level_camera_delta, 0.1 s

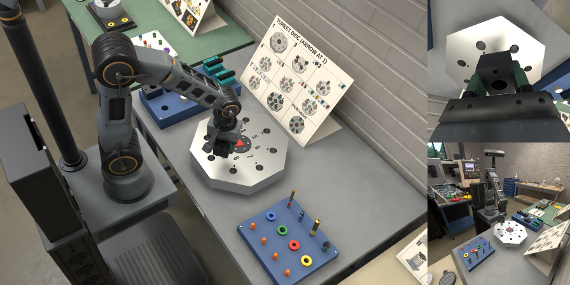R 48 984 779, 0 100 0, -94 0 33, 48. Base. Camera 1153, 1 78 62, 100 -2 0

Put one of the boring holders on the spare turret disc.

R525505471500491500490 B500500500
